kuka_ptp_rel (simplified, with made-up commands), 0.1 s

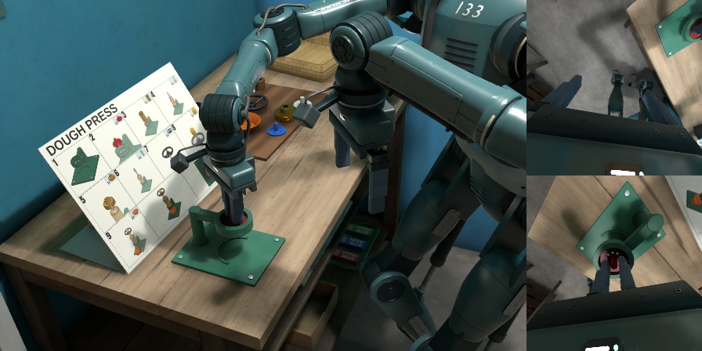R joints 80 5 -89 65 -99 86 -136, 527 7 100, 1 -1 -100, 27 -96 1, 17. L joints 99 57 -81 120 -77 102 -116, 377 225 275, 0 0 -100, 0 -100 0, 110. Torso joints 388. Base. Camera 660 873 767, -18 -81 -56, -96 27 -8

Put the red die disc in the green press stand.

R: GRIP(25.7)
